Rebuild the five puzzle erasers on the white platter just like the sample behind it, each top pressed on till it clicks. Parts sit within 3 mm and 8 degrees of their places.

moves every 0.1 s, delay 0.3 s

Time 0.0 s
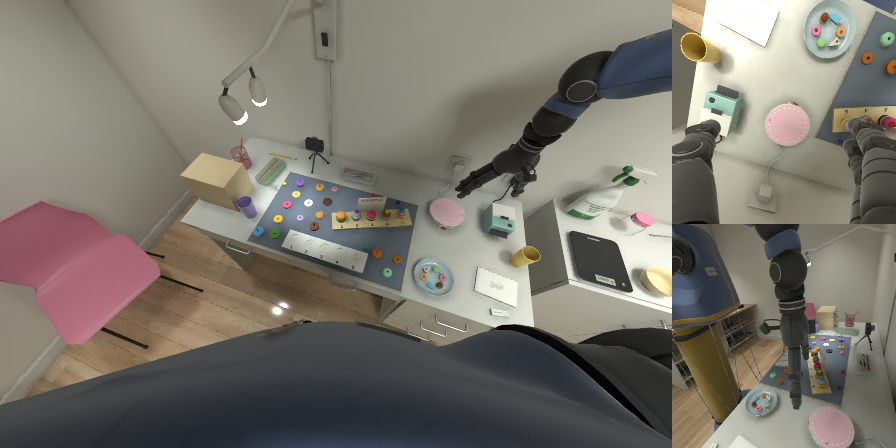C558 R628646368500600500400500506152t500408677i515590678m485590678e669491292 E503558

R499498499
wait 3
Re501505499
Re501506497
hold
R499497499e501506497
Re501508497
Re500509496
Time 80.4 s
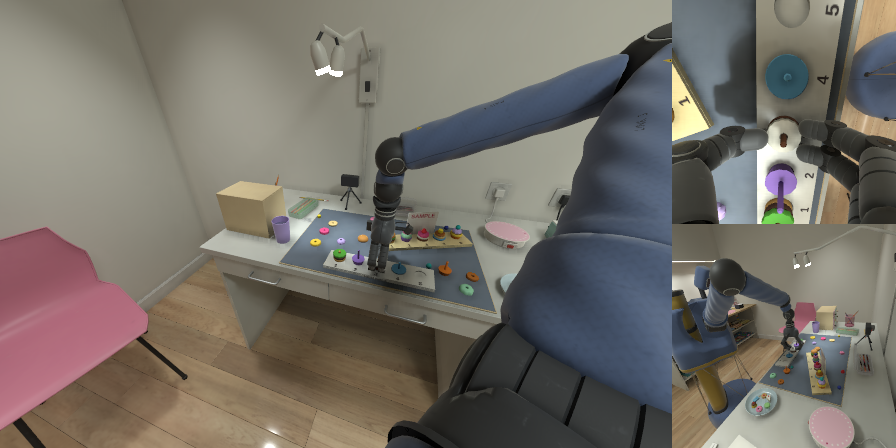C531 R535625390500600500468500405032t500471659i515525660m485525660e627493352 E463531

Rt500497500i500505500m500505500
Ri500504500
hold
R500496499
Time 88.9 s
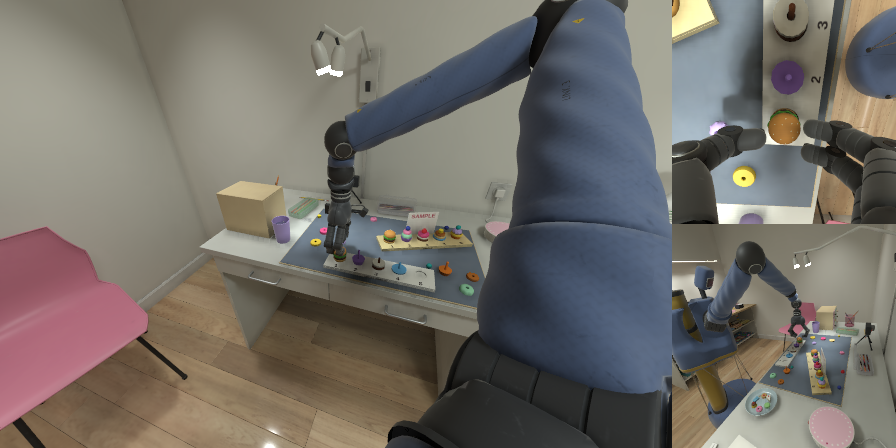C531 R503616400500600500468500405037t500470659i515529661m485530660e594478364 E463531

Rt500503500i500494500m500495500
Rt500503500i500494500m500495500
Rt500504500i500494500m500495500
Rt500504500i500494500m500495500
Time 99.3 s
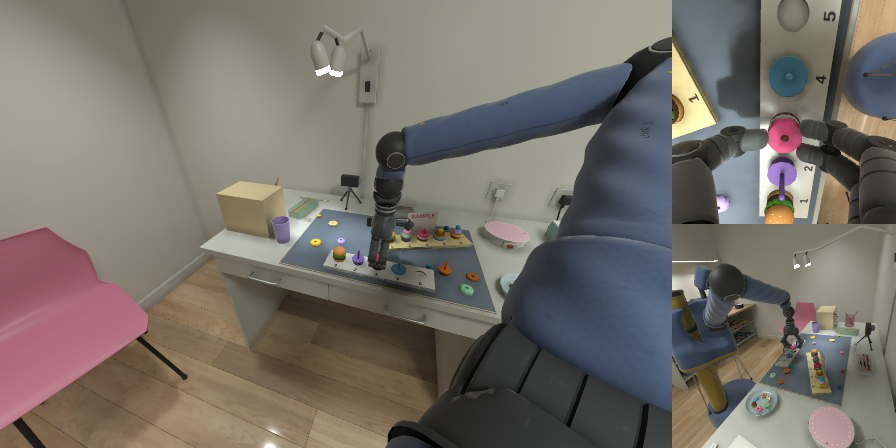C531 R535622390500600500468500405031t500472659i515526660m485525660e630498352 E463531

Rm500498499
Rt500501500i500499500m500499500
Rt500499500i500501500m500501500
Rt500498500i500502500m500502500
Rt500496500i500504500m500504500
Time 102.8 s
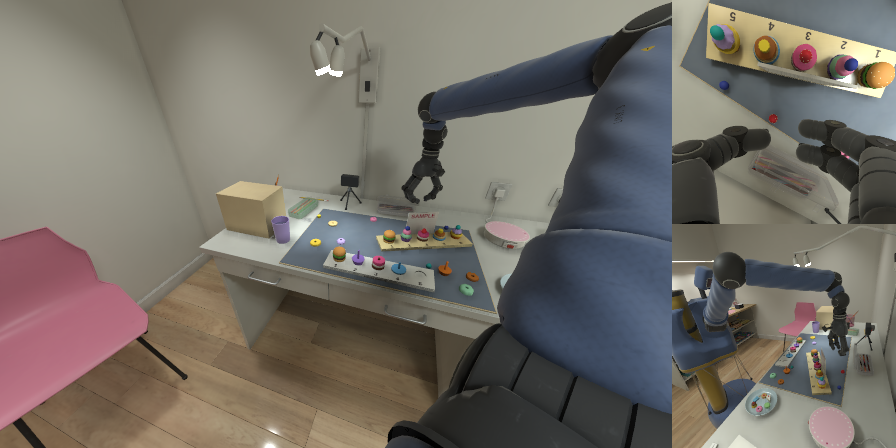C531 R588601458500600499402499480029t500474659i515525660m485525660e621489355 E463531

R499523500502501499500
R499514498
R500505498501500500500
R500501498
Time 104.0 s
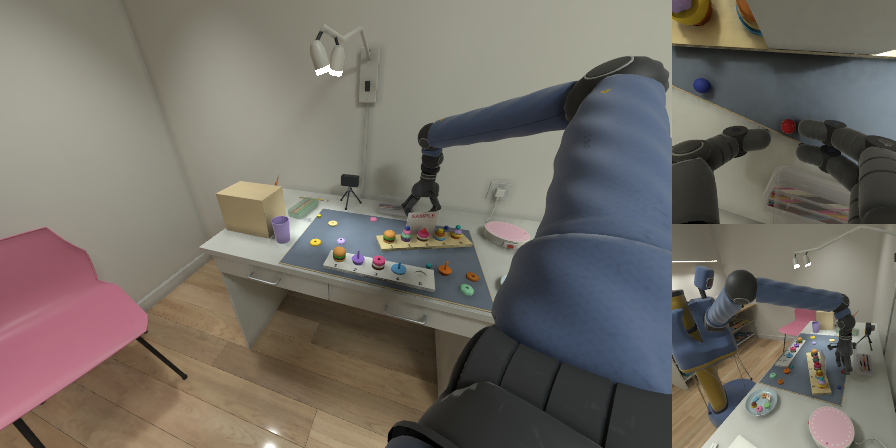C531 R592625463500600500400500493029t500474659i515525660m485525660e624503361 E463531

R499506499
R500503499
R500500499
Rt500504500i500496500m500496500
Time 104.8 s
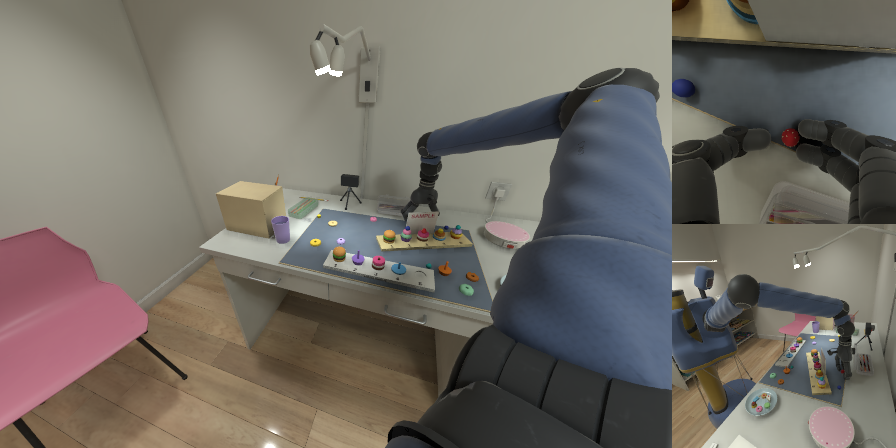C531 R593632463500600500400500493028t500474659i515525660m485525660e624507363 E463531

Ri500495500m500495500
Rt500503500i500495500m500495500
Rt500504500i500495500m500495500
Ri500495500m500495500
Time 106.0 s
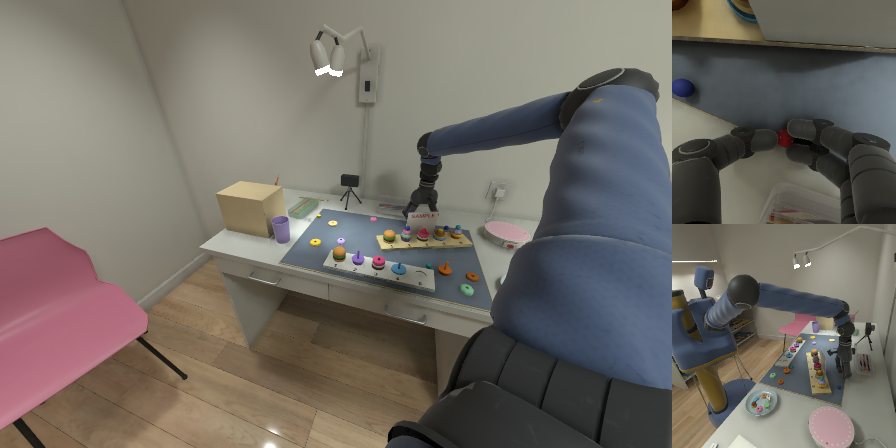C531 R592632463500600500400500493009t500482658i515513660m485513660e624507362 E463531

R498458496500490500500
R496450494500487500500
R492447489500485500500
R487448483500484500500
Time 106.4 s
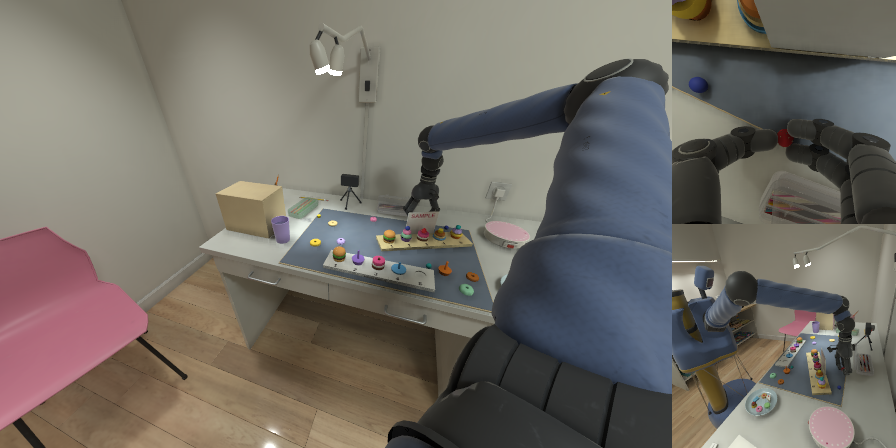C531 R592624462500600500401500488009t500482658i515513660m485513660e624503360 E463531

R481456474500483500500
R474467466499483499500
R469485460499482499500e503483484
R466499457499481500500e507491486
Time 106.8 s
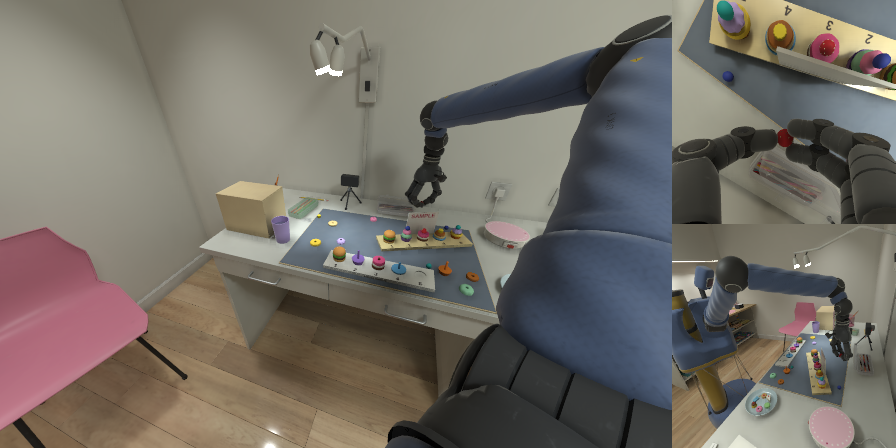C531 R589604458500600501405500468009t500482658i515513660m485513660e622490354 E463531

R466509455499481501500e510499489
R466512456499481501500
R466513456500482500500
R465513455500482500500
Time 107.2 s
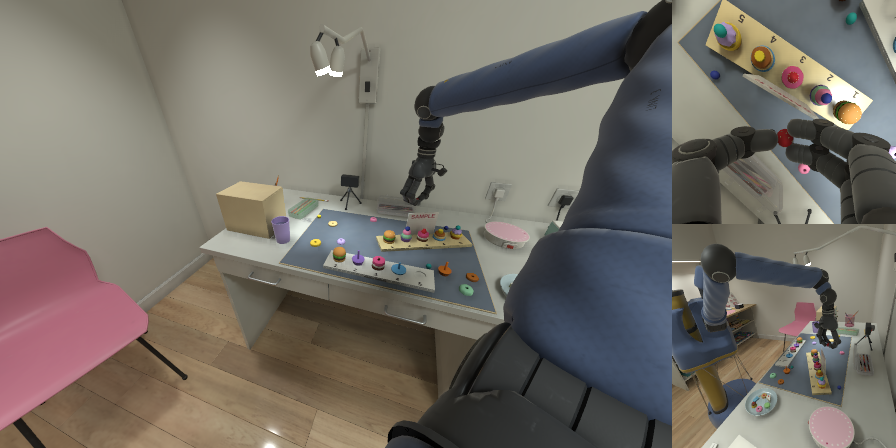C531 R577596443501600501417501444009t500482658i515513660m485513660e624482345 E463531

R465512455499482501500
R465512456499482501500
R466513456499483501500
R466513456499484501500
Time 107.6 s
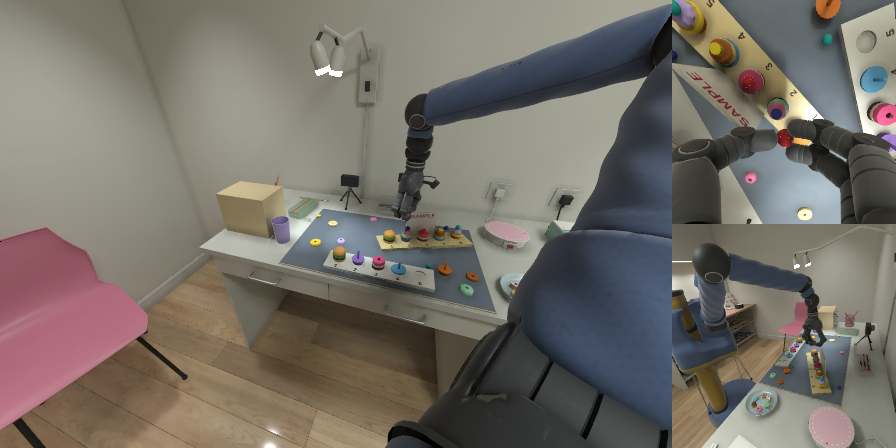C531 R563602425501600501435502424009t500482658i515513660m485513660e627481341 E463531

R467513458499485501500
R468514460499487501500
R473513466499492501500e493503509
R480513474
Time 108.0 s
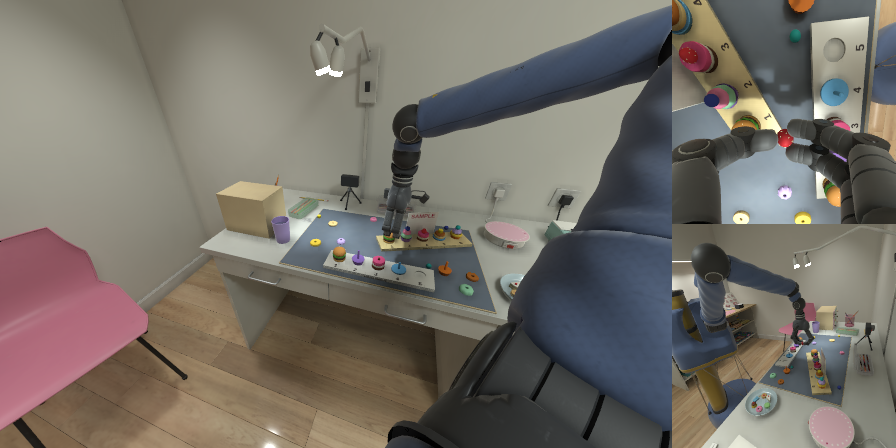C531 R548608407501600501456501410009t500482658i515513660m485513660e628481341 E463531

R488510483t500502499m500499500
R493508491500500501500
R496504496t500502500
Rt500501500
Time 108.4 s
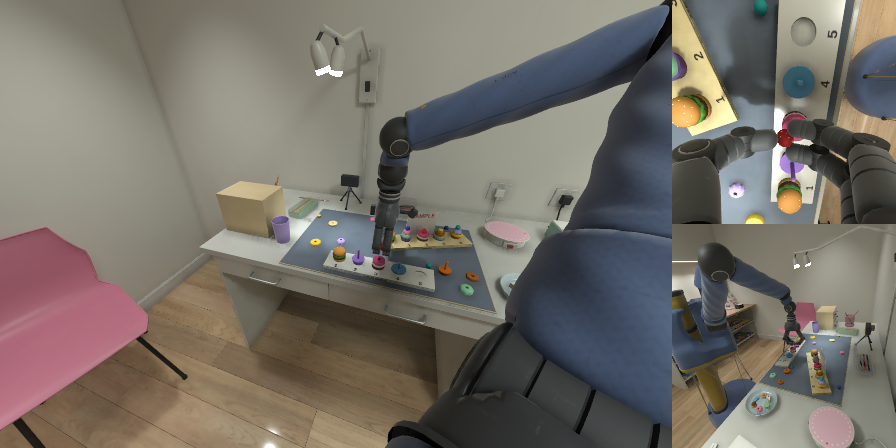C531 R537614393501600500468500405009t500482658i515513660m485513660e624481345 E463531

hold
hold
R500500499
R500503499
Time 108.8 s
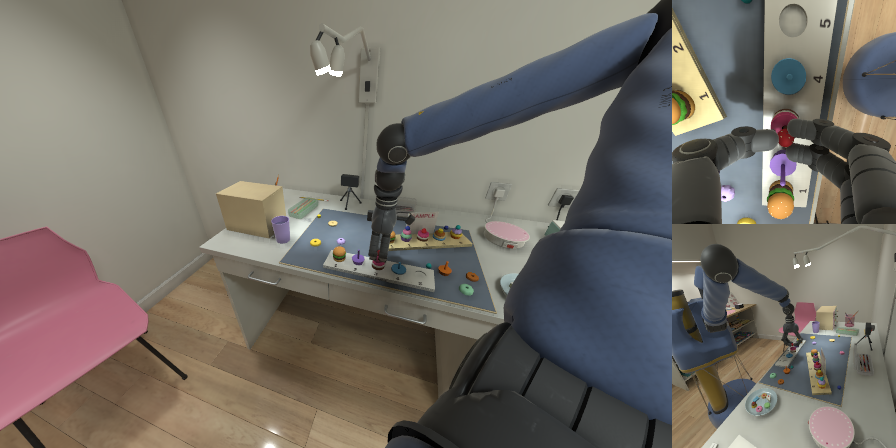C531 R535617390500600500468500405008t500482658i515513660m485513660e624482346 E463531

R500505499
R500505499
R500505499
R500504499
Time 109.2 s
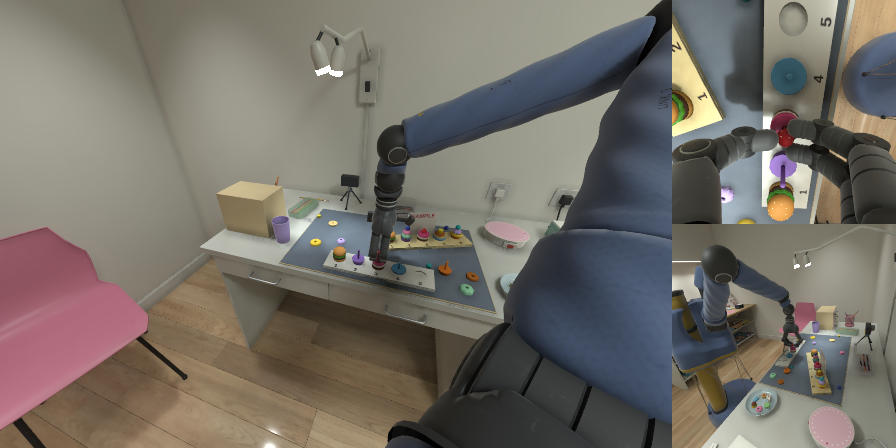C531 R535618391500600500468500405008t500482658i515513660m485513660e624482347 E463531

Rm500499500
Rt500499500i500501500m500501500
Rt500497500i500503500m500503500
Rt500496500i500504500m500504500
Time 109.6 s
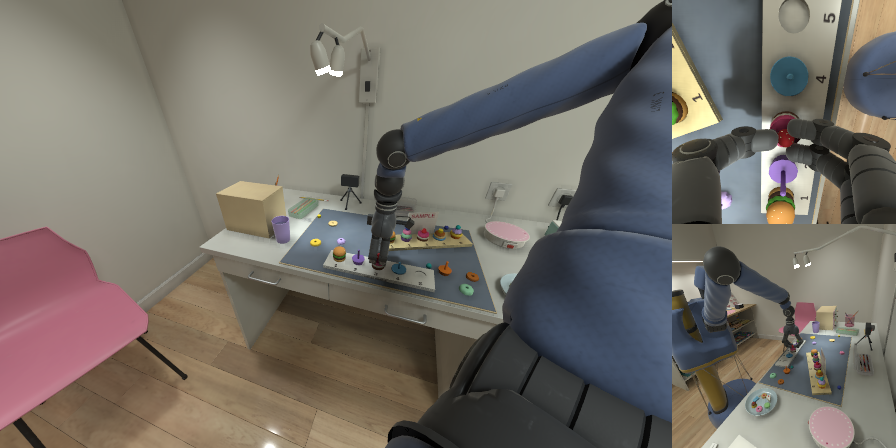C531 R535620391500600500468500405008t500482658i515513659m485513660e624484348 E463531

Rt500495500i500505500m500505500
Rt500498500i500505500m500505500
hold
R500499498i500503501
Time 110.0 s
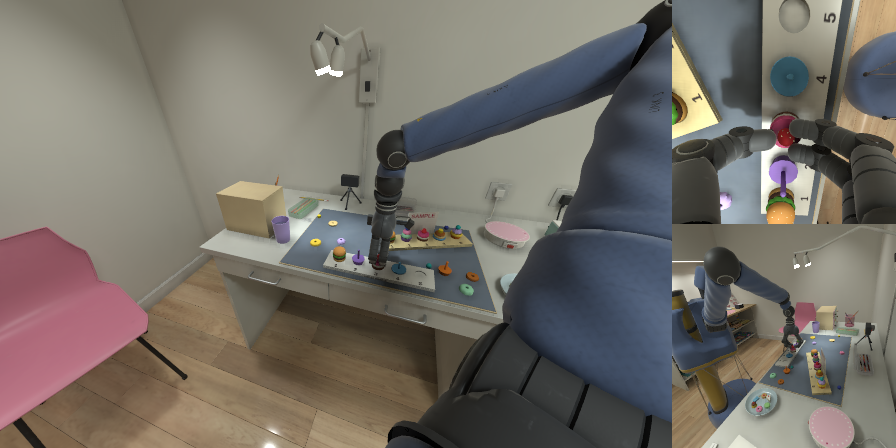C531 R535620391500600500468500405014t500479659i515516659m485516660e624484348 E463531

hold
R500498499
R499493499
R499487499
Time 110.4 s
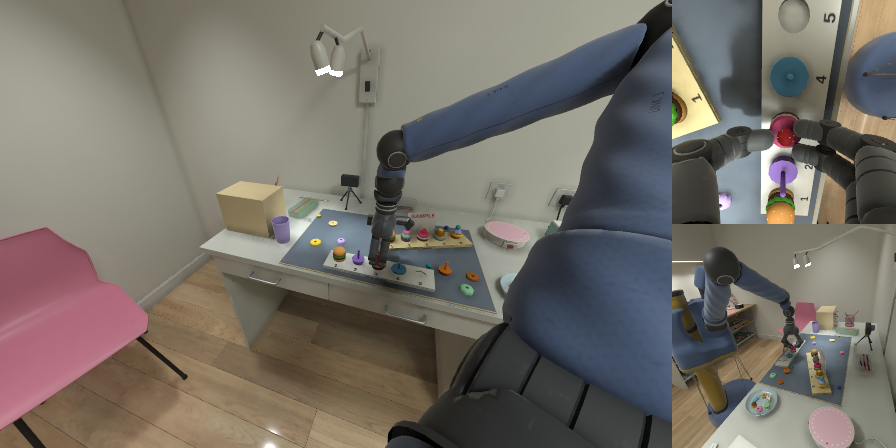C531 R535621390500600500468500405020t500478658i515520660m485520660e624484348 E463531

R500484499
R500484499
R500490499
R499495499
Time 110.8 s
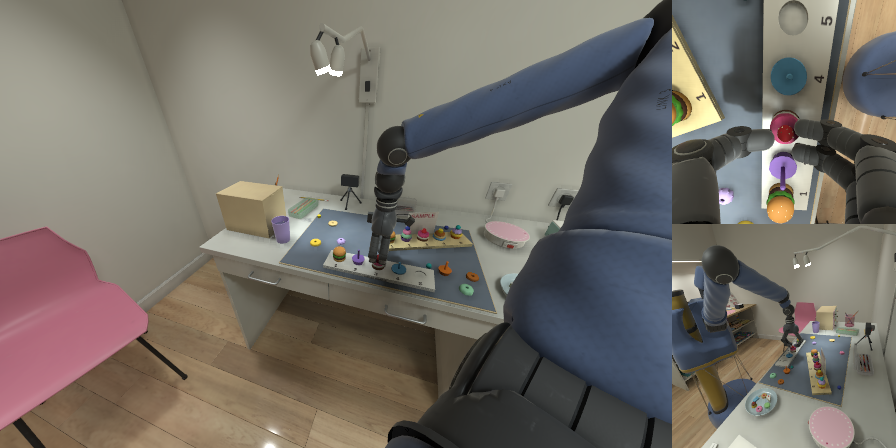C531 R535617390500600500468500405020t500478658i515521660m485520660e624483347 E463531

hold
hold
Rt500505500i500496500m500496500
Rt500506500i500495500m500495500
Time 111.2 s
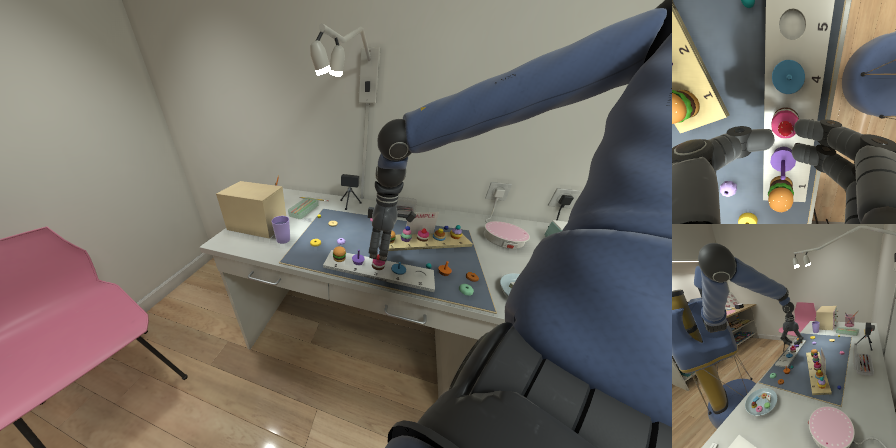C531 R535614391500600500468500405020t500478658i515521660m485520660e624481345 E463531

Ri500495500m500495500
Rt500504500i500495500m500495500
Rt500503500i500495500m500495500
Rt500503500i500495500m500495500
Rt500503500i500495500m500495500
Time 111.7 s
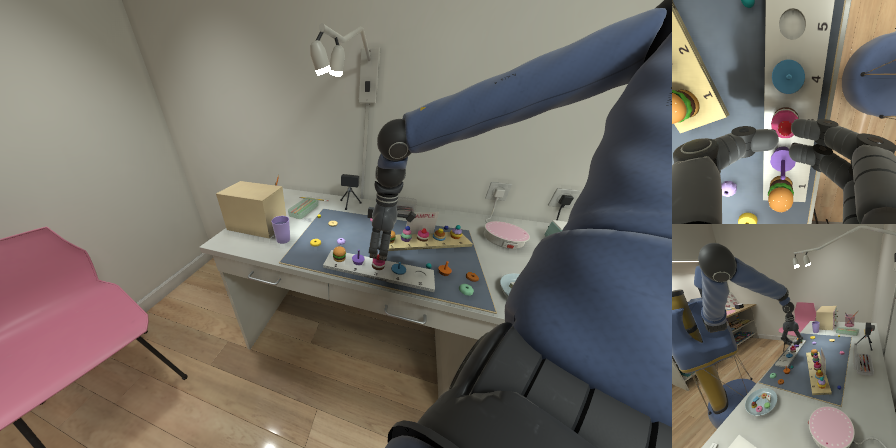C531 R535614391500600500468500405011t500483658i515516660m485516660e624481345 E463531

Rt500504500i500495500m500495500
R500499498t500504500i500496500m500496500
R499501495t500504500
R498504493t500501499i500498499m500499499
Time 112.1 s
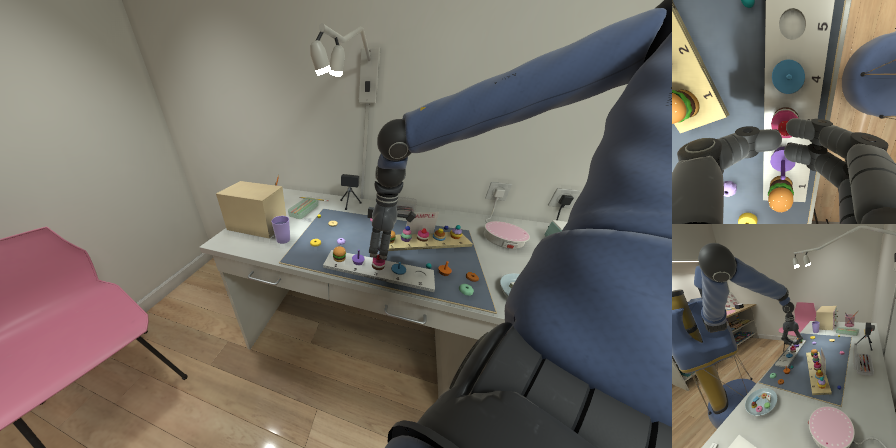C531 R535614391500600500468500405002t500486659i515511660m485511660e624481345 E463531

R498507494t500502498i500497498m500497498
R499509497t500504497i500496498m500496498
R500509498i500496498
R500511498m500497499
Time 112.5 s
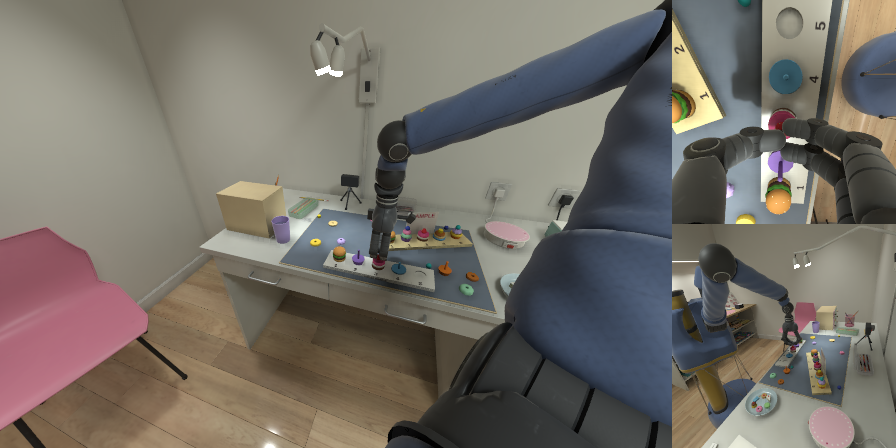C531 R535615389500600500468500405000t500490659i515507660m485507660e624482345 E463531

R500512497t500501502
R500513497
R500515497i500498500
R500517497
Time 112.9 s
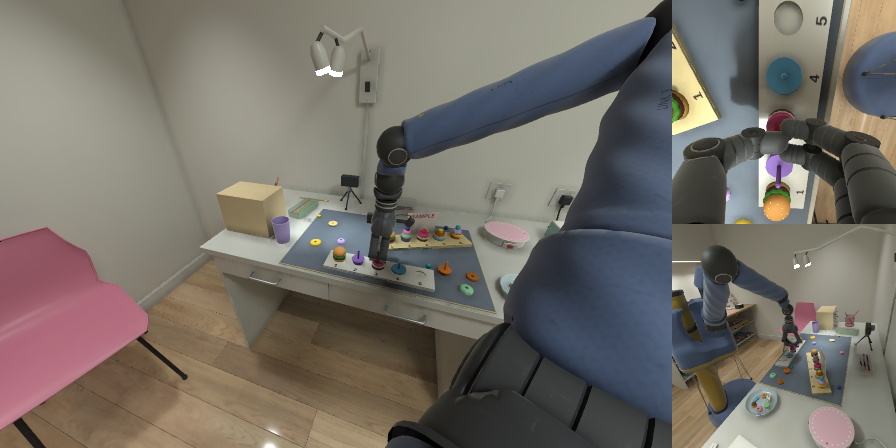C531 R534618389500600501468500405000t500493654i515505658m485505658e624483347 E463531

R500518497
R500518497
R500518497
hold
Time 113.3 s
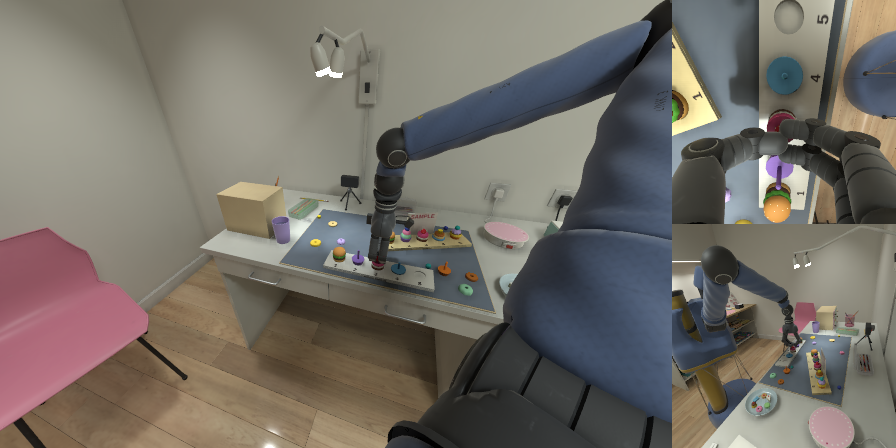C531 R534619390499600501468501405000t500492652i515504657m485504657e624484348 E463531

hold
R500517497
R500509497
R500501496
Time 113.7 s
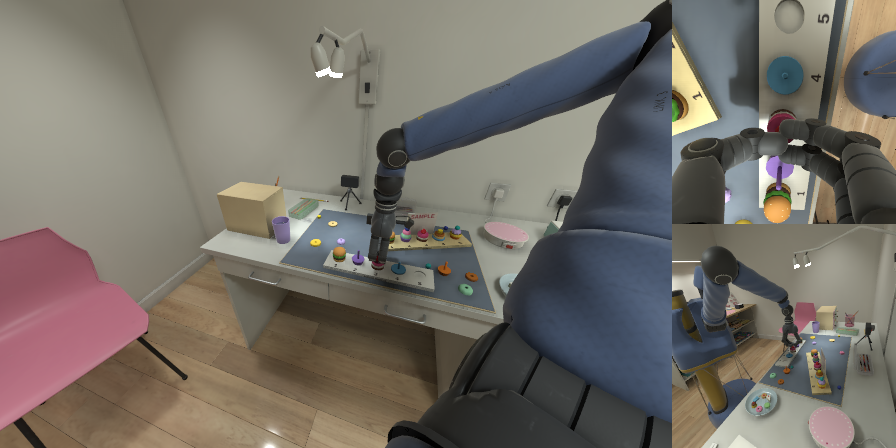C531 R534619390499600501468501405000t500492652i515504657m485504656e624484349 E463531

R500494496
R500488497
R499485499
R497484503t500499501i500499500m500499500
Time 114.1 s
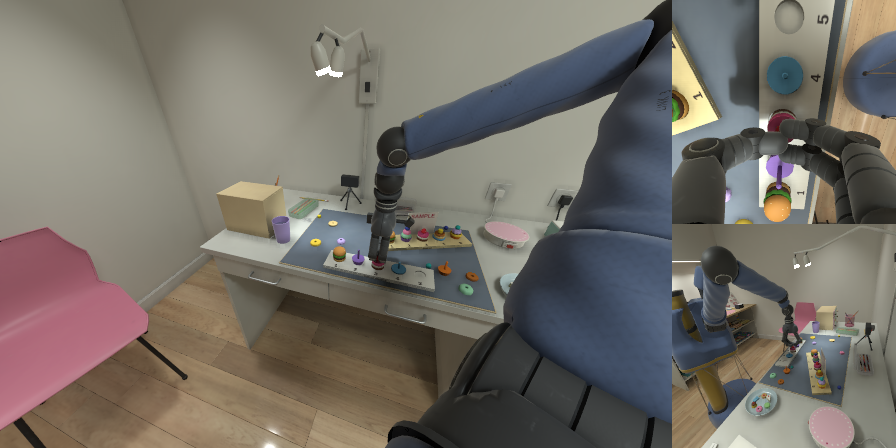C531 R535618390499600501468500405000t500493653i515505658m485505658e624483347 E463531

R492488514t500493502i500506501m500506501
R486492526t500482503i500519501m500519501
R480496537t500475503i500525500m500524500
R477500543t500478502i500523500m500523500
